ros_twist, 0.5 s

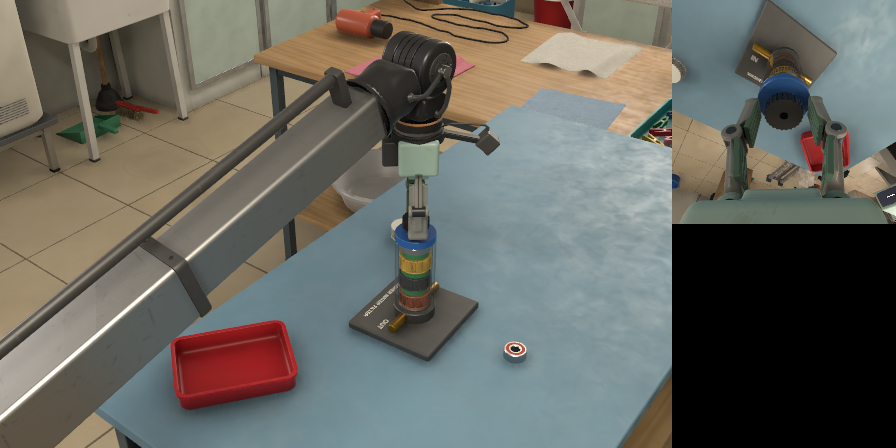R 1018 -109 180, 0 0 -100, -79 -61 0, 49. Base. Camera 219 -646 788, 64 55 -54, 63 -77 -4

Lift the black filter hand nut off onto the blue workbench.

twist: {linear: {x: 0.000, y: -0.001, z: 0.000}, angular: {x: 0.02, y: 0.00, z: -2.02}}
gripper: {position: 0.049}
cmd_vel: {linear: {x: 0.000, y: 0.000}, angular: {z: 0.000}}
